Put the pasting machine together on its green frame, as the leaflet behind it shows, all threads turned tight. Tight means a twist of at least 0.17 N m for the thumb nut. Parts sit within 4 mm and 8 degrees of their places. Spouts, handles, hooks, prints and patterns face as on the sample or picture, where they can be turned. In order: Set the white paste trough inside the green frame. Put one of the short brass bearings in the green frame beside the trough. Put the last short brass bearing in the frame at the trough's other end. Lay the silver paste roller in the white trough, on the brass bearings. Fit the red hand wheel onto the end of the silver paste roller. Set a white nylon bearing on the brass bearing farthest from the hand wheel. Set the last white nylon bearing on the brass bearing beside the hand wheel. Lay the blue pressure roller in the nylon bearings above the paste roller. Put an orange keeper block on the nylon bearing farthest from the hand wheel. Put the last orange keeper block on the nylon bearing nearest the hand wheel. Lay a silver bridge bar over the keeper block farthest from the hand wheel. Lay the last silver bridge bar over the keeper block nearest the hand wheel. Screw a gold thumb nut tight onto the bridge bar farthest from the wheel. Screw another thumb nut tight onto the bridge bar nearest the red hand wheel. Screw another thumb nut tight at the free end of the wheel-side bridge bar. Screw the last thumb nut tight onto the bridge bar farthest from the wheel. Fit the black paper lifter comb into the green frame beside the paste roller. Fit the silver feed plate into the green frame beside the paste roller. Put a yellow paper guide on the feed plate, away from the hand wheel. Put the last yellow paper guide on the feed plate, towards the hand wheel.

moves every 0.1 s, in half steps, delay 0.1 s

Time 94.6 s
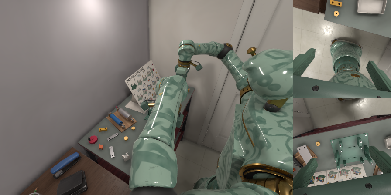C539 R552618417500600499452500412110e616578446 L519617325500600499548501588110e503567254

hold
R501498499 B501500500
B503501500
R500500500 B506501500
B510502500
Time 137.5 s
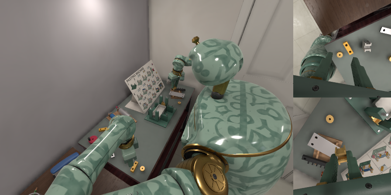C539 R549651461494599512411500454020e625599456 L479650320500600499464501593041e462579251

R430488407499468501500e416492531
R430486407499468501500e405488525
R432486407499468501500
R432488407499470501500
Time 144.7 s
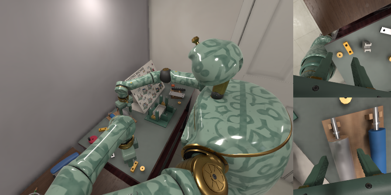C539 R462674416501600499428500431062e531611435 L479650320501600499463501593041e462579251

R503510500
hold
hold
R500498500500500500471
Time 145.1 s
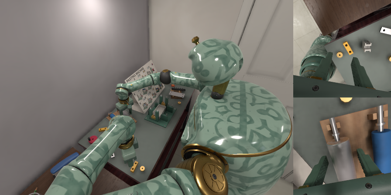C539 R462677416501600499428500430062e531613435 L479650320500600499464501593041e462579251

hold
hold
hold
R500496500
R500476500500500500491
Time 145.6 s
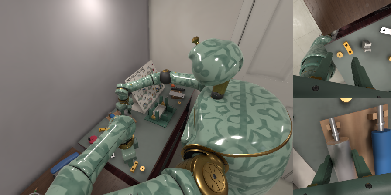C539 R462677416501600499428500430041e531613435 L479650320500600499464501593041e462579251

R500450500
R500420500
R500398497e500448506
R500392497501502501500
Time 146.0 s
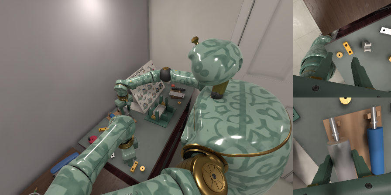C539 R462668416501600499428500430041e530607436 L479650320501600499464501593041e462579251

R503400497501504501500
R513418490500510500500
R526438484500518500500
R544460471500526500500
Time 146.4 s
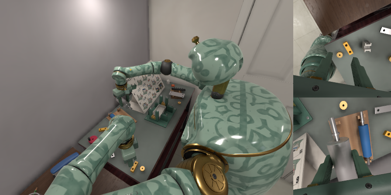C539 R463648415501600499425500433041e531596437 L479650320501600499463501593041e462578251

R559478460500532500500
R564492457500536500500
R563500459500538500500e522522523
R563504467500536500500
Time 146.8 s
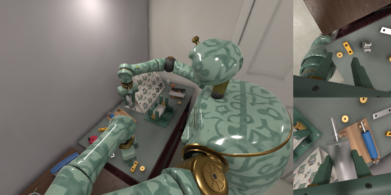C539 R474643407500600500412500452041e537595443 L479650320501600499464501593041e462578251

R563504476500536500500
R564504486499538499500
R565506493499538499500
R565506504501536499500
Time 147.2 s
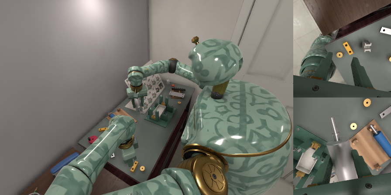C539 R487645402500600499402500478041e542600448 L479650320501600499464501593041e462579251

R562506515501536499500
R559506524500538500500
R557506534500538500500
R553504543501536499500
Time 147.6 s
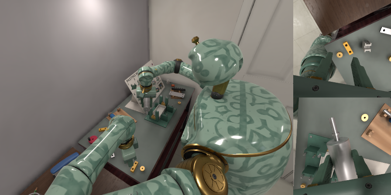C539 R501647405501600499400501506041e552604454 L479650320501600499464501593041e462579251

R551506548501536499500
R551512553500536500500
R548520553500534500500e575522520
R542534543501530499500
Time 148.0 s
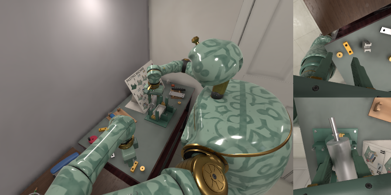C539 R512649415500600499405501533041e567606460 L479650320501600499463501593041e462579251

R529550530501526499500
R515562516501516499500
R507564504
R503552500
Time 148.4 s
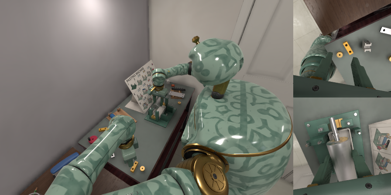C539 R518660422501600499413501550041e578613462 L479650320501600499463501593041e462578251

R501534499
R500514497
hold
R500494500
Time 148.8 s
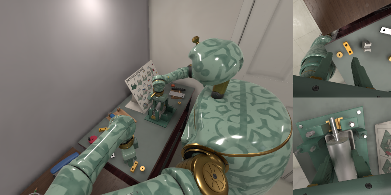C539 R518669422501600499413501550041e579617461 L479650320500600499464501593041e462578251

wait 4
R501494499
hold
hold
hold
R501498499
R500504500500502500500
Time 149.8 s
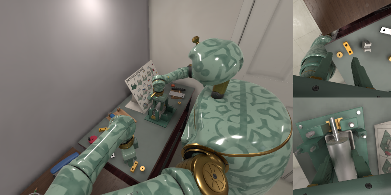C539 R518669422501600499413501550041e579617461 L479650320501600499464501593041e462578251

R500506500
R501506499
R501508499
R503508500
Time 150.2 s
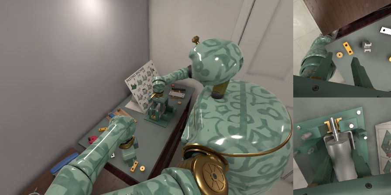C539 R518671422501600499414501551041e579618461 L479650320500600499464501593041e462578251

R503506500
R501506499501500501500
R500506500
R500506500
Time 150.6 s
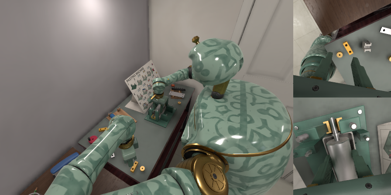C539 R518674422500600499414501550041e579619461 L479650320500600499464501593041e462578251

R501506499
R501504499
hold
hold
R500502500500500500510 L501484501
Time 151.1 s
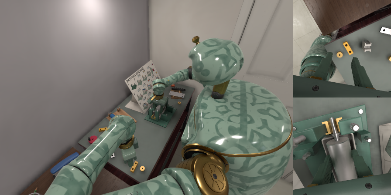C539 R518675422500600499414500551041e579620461 L479650320500600499463501593041e462578251

R500498500500500500508 L499470504500498500500
R501478499 L493476515500494500500
R501454499 L487494529500492500500
R500432500 L479522545500488500500
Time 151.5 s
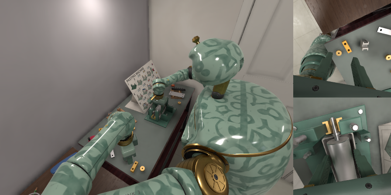C539 R518673422500600499414500551049e579619461 L479646321500600499462501592041e463576252

R499422499 L473548556500482500500
R489430494497504500500 L471566559501478501500
R475444485494506503524 L472574555501476501500
R450464471491510505500 L478574543501480501500
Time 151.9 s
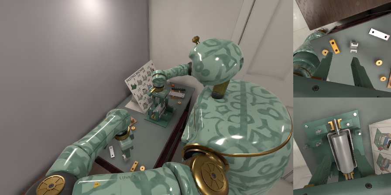C539 R517659422500600499414500551049e577612462 L473655332501600499451501587041e458579265

R424480459489514508500 L485566531501486501500
R409494452487516510500 L493552515501490501500
R403502449484518512500 L497536506
R402508447483520514500 L500518500501498501500
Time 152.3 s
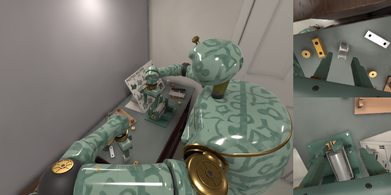C539 R502653414494599491419501559073e564613458 L470669339500600499441501581041e455586274

R402512447484522515500e437546458
R402514447486522517500
R401512449484524518500
R399510450484524521500
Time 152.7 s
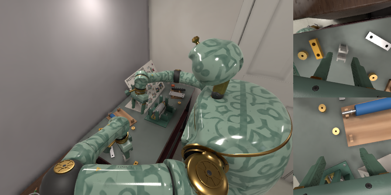C539 R481656403483597481429501571073e550622449 L470672340500600499440500580041e455588274

R399512450484524521500
R399512450485524522500
R399512450488526522500e457524444
R399512450488524522500e457510447
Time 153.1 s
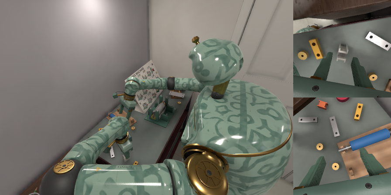C539 R459658392466590475443501582073e539629438 L470672340500600499440500580041e455588274

R399510453488524522500e456504445
R399510453491522522500e456498443
R399512453493522521500e456492437
R402514453493520521500e456494428
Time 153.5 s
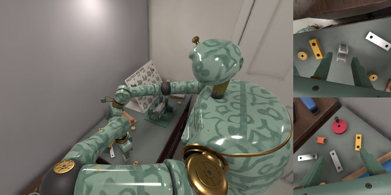C539 R437660382449582475458501591073e529629426 L470672340500600499440500580041e455588274

R407522456494518520500e459496420
R421534465497516517500e468498420
R441542473498512516500e476500432
R466540485500508511500e488502456
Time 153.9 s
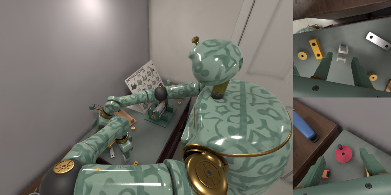C539 R417665372436574479470501596073e520627409 L470672339500600499440500580041e455588274

R486532494500506506500
R497520500
hold
hold
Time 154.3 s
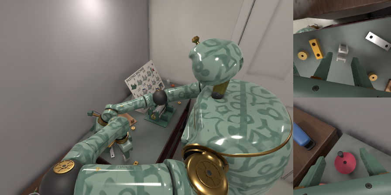C539 R412672370432571482475501597073e519628402 L470672340500600499440500580041e455588274

hold
hold
R499512499500498503500
R497526500500496503500
R499534499
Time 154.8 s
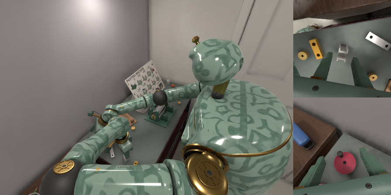C539 R412673370431570481474500597073e519629401 L470672339500600499440500580041e455588274

R499534499
R501528499
R503518500500500500464
R501508499
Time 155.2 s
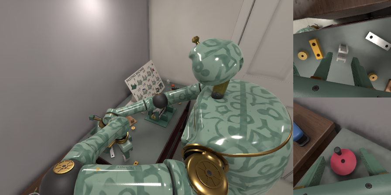C539 R411681370431570480473500596073e519631397 L470672339500600499440500580041e455588274

R500502500
hold
R500496500
R500476500
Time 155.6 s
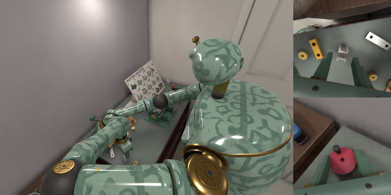C539 R411682370431570480473501596050e519631397 L470672339500600500440500580041e455588274

R500448500
R501418501
R501400501
R501402501500502500500
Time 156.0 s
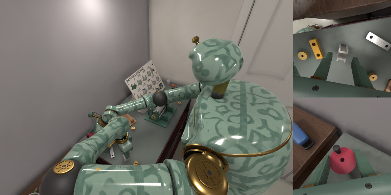C539 R411672370431570481473500596050e518628402 L470672339500600499440500580041e455588274

R507414504500506497500
R525432520503516492500e499454540
R546450539504526487500e506450555
R570468558505536482500e514446567
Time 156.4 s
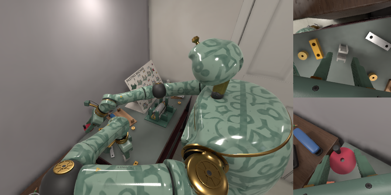C539 R414653372432572485479500598050e517618409 L470672339500600500440500580041e455588274

R588482571505542476500e519438568
R596494577505548470500
R598500578503550469500e518438544
R598502575502552468500e518442536
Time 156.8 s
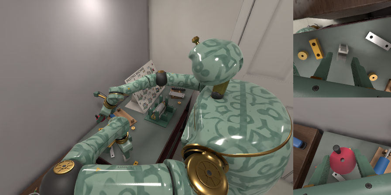C539 R431649386443582507509498600050e522606424 L470672340500600499440500580041e455588274

R598502573498554466500
R596502568495556466500
R594500565494556467500
R592500561491554467500
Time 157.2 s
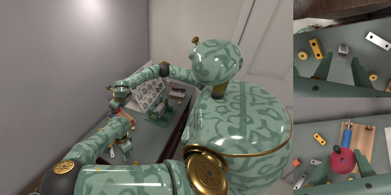C539 R452650402470593523546492589050e527597432 L470672339500600499440500580041e455588274

R589500558486554469500
R588500557484554471500
R589498555481554471500
R588498554478554474500
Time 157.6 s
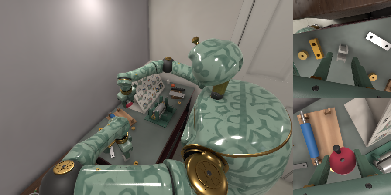C539 R471649414500598520575486565050e533594440 L470672339500600500440500580041e455588274

R587498553476554476500
R585498551474554478500
R585496551471554481500
R584498553469552485500
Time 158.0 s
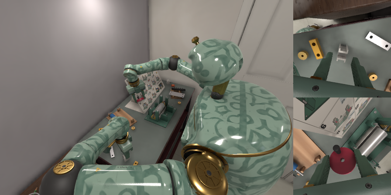C539 R490649426521598498592481534050e546596450 L470672340500600500440500580041e455588274

R584496553468552487500
R585496554466552491500
R585494557468552495500
R585494560468550498500
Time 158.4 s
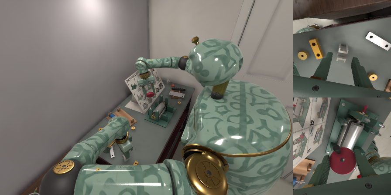C539 R508648437523591466597476502050e567601460 L470672340500600500440500580041e455588274

R582494560467548501500
R582494560470546504500
R581496561473542507500
R578502558477536508500
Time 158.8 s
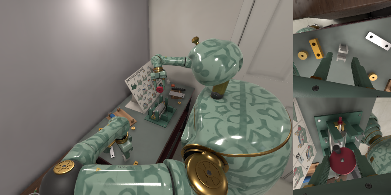C539 R526647450505580440593474473050e592605464 L470672340500600500440500580041e455588274

R570512552483530508500
R550526535487524507500
R528542515491518505500
R507566493494510503500
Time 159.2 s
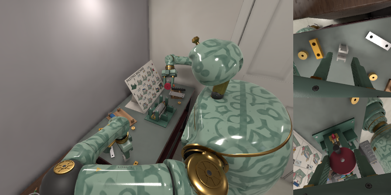C539 R540649461484570430586474455050e609605461 L470672340500600500440500580041e455588274

R492582480
R485586473
R486580474
R492562480
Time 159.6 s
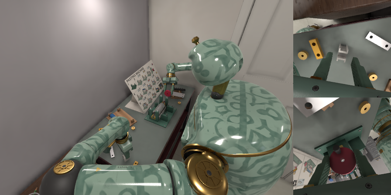C539 R539666458481568429584474452050e609609461 L470672340500600499440500580041e455588274

R493540487
R496518493
hold
hold
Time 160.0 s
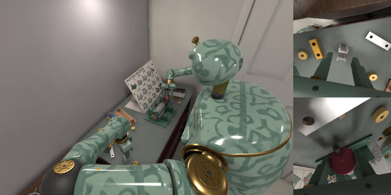C539 R537676455480568429584474452050e607612461 L470672340500600499440500580041e455588274

hold
R496498493500502503500
R492496489
R490496484
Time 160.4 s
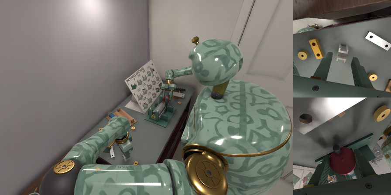C539 R537676454479568429584475451050e607612461 L470672340500600499440500580041e455588274

R490496484
R492498483
R492498483
R492498483
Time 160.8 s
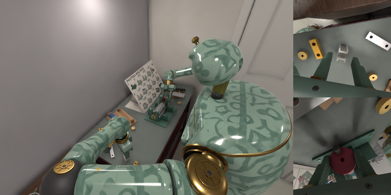C539 R535675450479568429584475451050e607612461 L470672340500600499440500580041e455588274

R490498484
R492500486
R493500487
R492498486
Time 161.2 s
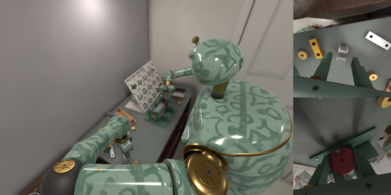C539 R533675448479568430584475451050e607612461 L470672340500600499440500580041e455588274

hold
hold
R489498480
R486498474
R484498469
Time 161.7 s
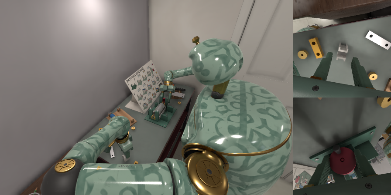C539 R533675448479569430583475451050e607612461 L470672340500600499440500580041e455588275

R482498464
R481498463
R482500467
R488500476
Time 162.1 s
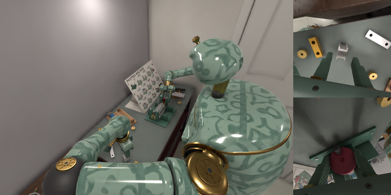C539 R533675448479569431583475450050e607612461 L470672341500600499440500580041e455588275

R493498484
R497498494
R501498501
R504498507
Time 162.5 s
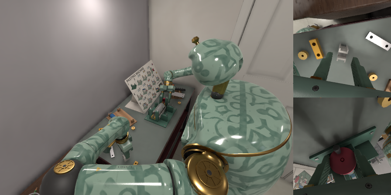C539 R533675448480569430584475452050e607612461 L470672339500600499440500580041e455588274

R505500509
R505500509
R506500506
hold
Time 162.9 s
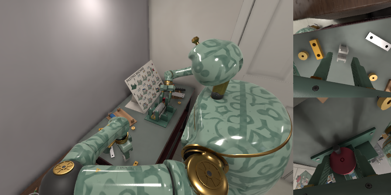C539 R534675449479568430584475451050e607612461 L470672339500600500440500580041e455588274

hold
R500498497 L503516503
R497498491 L501534504
L501538501499498499500
